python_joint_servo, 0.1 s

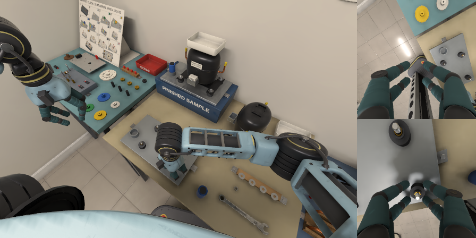R joints 63 3 -92 103 -118 93 46, 293 81 830, 0 -1 -100, -60 -80 0, 25, tips 19 -21 131, 19 20 131, -19 20 131, -19 -20 131. L joints 124 101 -104 130 -82 109 -21, 314 390 1035, 0 0 -100, 62 -78 0, 23, tips 19 20 131, 19 -20 131, -19 -20 131, -19 20 131. Torso joints 688. Base. Camera 124 19 1379, 58 13 -80, 22 -97 0
right.servo_j([1.092, 0.059, -1.601, 1.794, -2.054, 1.624, 0.808])
right.gripper.move(0.025)
right.move_thumb(0.019, -0.021, 0.131)
right.move_index(0.019, 0.020, 0.131)
right.move_middle(-0.019, 0.020, 0.131)
right.move_ring(-0.019, -0.020, 0.131)
left.servo_j([2.164, 1.767, -1.822, 2.268, -1.440, 1.898, -0.362])
left.gripper.move(0.023)
left.move_thumb(0.019, 0.020, 0.131)
left.move_index(0.019, -0.020, 0.131)
left.move_middle(-0.019, -0.020, 0.131)
left.move_ring(-0.019, 0.020, 0.131)
torso.move(0.688)
base.move(0.000, 0.000, 0.000)

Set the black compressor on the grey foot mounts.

right.servo_j([1.115, 0.058, -1.571, 1.819, -2.024, 1.659, 0.820])
right.move_thumb(0.019, -0.020, 0.131)
right.move_index(0.019, 0.021, 0.131)
right.move_middle(-0.019, 0.021, 0.131)
left.move_thumb(0.019, 0.021, 0.131)
left.move_middle(-0.019, -0.021, 0.131)
